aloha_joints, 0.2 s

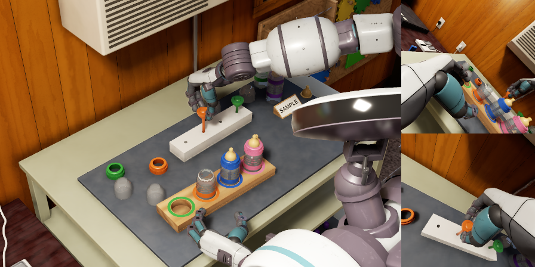R joints 132 53 -114 103 58 -54 69, 823 -269 133, 1 1 -100, 100 -8 1, 32, tips 21 30 153, 30 83 155, 5 82 154. L joints 49 34 -75 136 -49 -81 155, 517 -50 92, 70 -68 -23, -70 -72 1, 69, tips 21 -13 153, 29 -102 155, 6 -102 155. Torso joints 385. Base. Camera -217 691 1269, 56 -51 -66, -67 -74 1
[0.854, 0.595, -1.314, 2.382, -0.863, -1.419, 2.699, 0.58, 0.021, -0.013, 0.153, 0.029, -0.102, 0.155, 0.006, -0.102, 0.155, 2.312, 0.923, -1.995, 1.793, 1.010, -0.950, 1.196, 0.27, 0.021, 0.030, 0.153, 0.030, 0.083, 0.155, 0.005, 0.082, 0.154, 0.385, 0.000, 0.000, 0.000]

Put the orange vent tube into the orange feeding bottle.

[0.857, 0.594, -1.312, 2.386, -0.861, -1.422, 2.694, 0.58, 0.022, -0.013, 0.153, 0.029, -0.102, 0.155, 0.006, -0.103, 0.155, 2.378, 0.939, -1.984, 1.857, 1.063, -0.995, 1.167, 0.14, 0.022, 0.036, 0.153, 0.030, 0.083, 0.154, 0.005, 0.081, 0.154, 0.384, 0.000, 0.000, 0.000]
